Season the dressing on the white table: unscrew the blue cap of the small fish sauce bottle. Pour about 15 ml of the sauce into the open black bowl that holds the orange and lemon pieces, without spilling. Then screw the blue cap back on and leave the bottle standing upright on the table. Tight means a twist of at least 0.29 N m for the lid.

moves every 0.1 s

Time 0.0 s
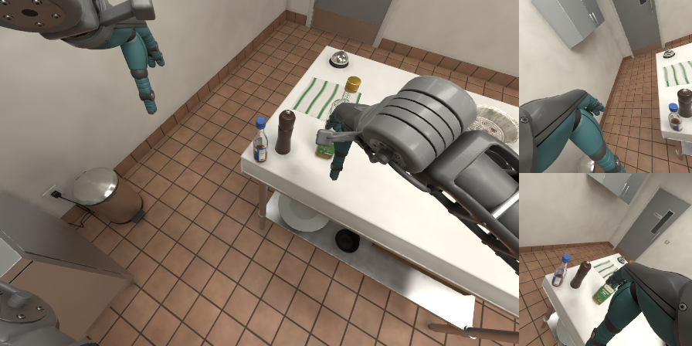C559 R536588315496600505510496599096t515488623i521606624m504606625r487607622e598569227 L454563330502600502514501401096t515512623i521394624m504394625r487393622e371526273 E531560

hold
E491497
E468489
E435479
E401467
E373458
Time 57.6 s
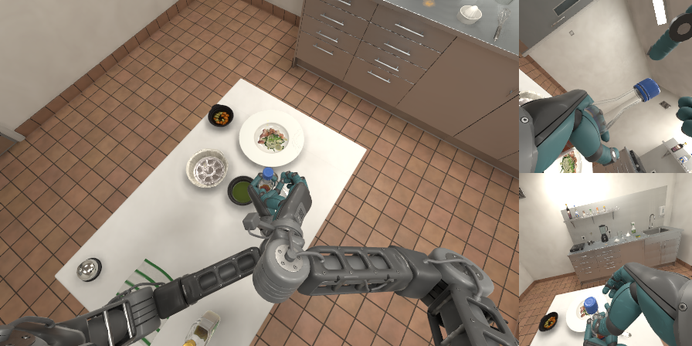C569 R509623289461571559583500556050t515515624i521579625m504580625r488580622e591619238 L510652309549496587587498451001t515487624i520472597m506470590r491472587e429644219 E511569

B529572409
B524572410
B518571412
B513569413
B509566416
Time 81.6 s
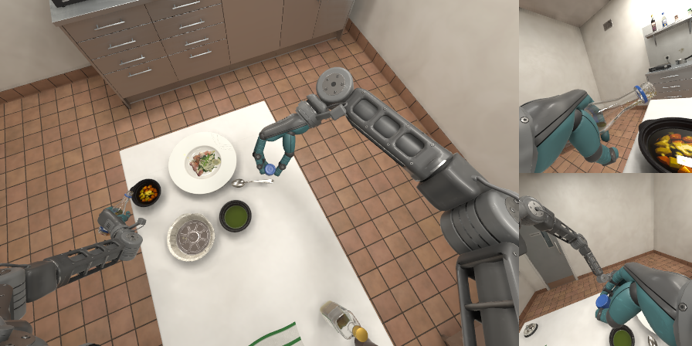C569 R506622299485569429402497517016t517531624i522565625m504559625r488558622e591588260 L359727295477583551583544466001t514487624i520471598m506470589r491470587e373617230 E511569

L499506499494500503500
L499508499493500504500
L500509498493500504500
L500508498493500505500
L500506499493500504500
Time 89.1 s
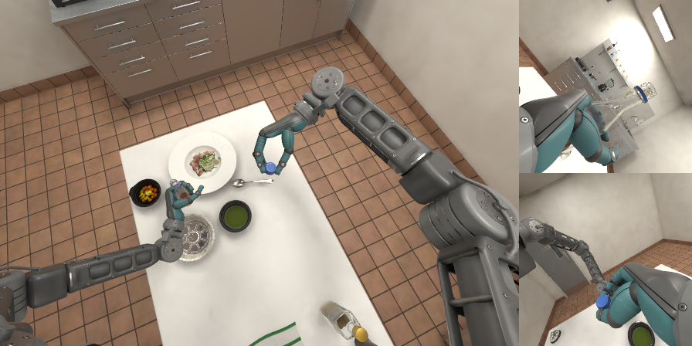C569 R506621299488551415401502516016t516532624i522565625m504560625r488558622e584590263 L448675308572497569569497428001t514487624i520471598m506470589r491470587e374618228 E511569

R501501500496500499500 L532491498501519497500
L518494499500513498500
L506498499
hold
hold
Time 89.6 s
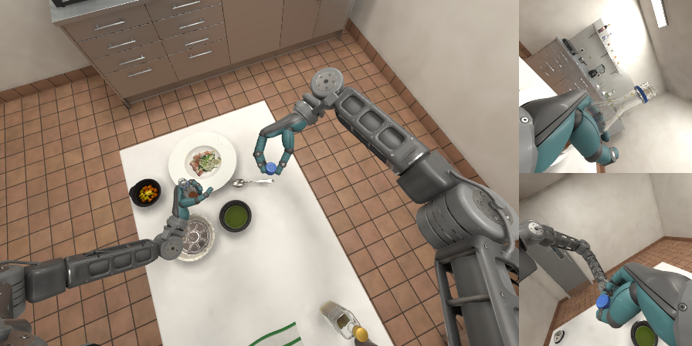C569 R507621299488549413401504515016t516532624i522565625m504560625r488558622e583591263 L455673307582494557557496418001t514487624i520471598m506470589r491470587e373616231 E511569

R500500501498500500500 L510497499500508500500
R500500501497500500500 L519495497500516500500
L523494496500520500500
L522495495500520500500
L520495494500520500500
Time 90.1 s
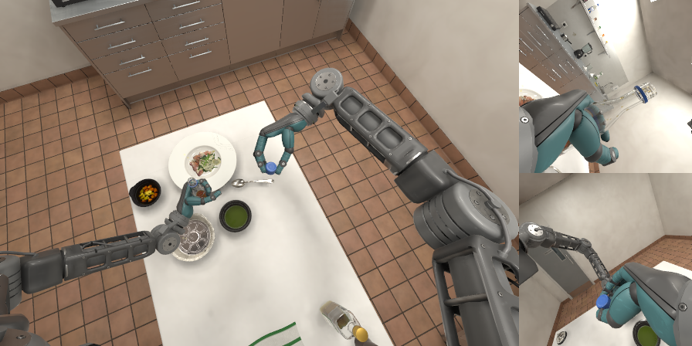C569 R507621299488546412401504515016t516532624i522565625m504560625r488558622e582591263 L465671304594493532532496405001t514487624i520471598m506470589r491470587e372614235 E511569

L519495495499520500500
L518497494499521500500
L518497495499521500500
L518497495500520501500
L518496494500520501500
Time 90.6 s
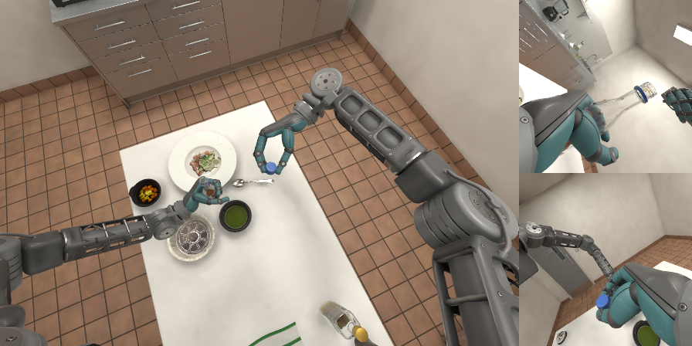C569 R507621299488547412401504515016t516532624i522565625m504560625r488558622e582591263 L474669300600493501501495400001t514487624i520471598m506470589r491470587e373610244 E511569

L519496494499520501500
L520496494499520500500
L520496495499520500500e512494527
L519496494500521501500
Rt506524491 L519496495500521501500
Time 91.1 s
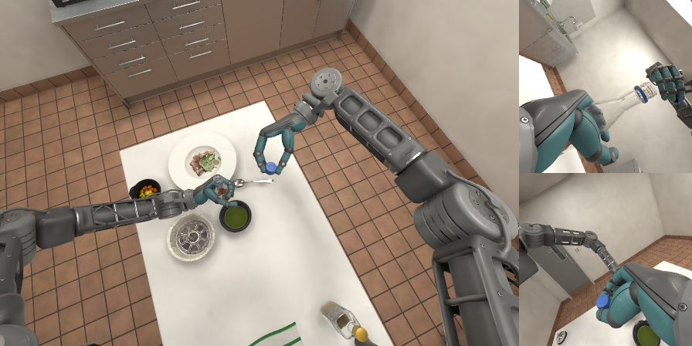C569 R507621299488547412401504515016t516532624i522565625m504560625r488558622e582591263 L484668295592494462462494408001t514487624i520471598m506470589r491470587e378608256 E511569

L520497494500520501500
L521496494499520500500
L521496494499520500500
L521496494500520501500
L522496493500520501500
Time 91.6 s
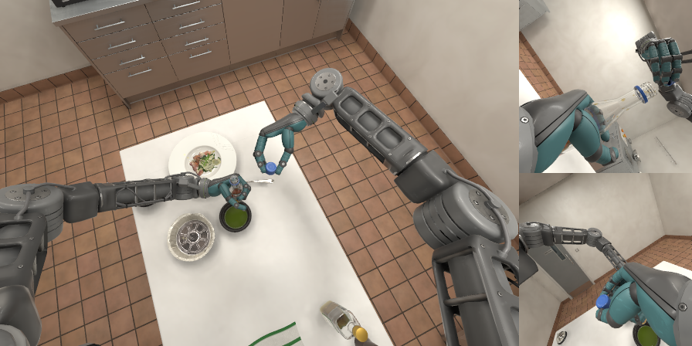C569 R507621299488547412401504515016t516531624i522565625m504560625r488558622e582591263 L494666290574493433433493427001t514487624i520471598m506470589r491470587e388607268 E511569

L521496493500520501500
L522496493500521500500
L522495493500521500500
L522494493500520500500
L521493492500520501500
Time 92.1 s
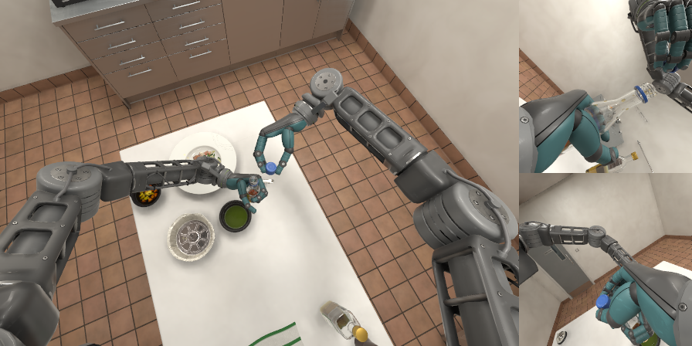C569 R507621299488547412401504515016t516531624i522565625m504560625r488558622e582591263 L504664286545493411411493455001t514487624i520471598m506470589r491470587e405607279 E511569

L521491492500519501500
L518488494500516500500
L513485495500512500500
L507483497500507500500
L502483499
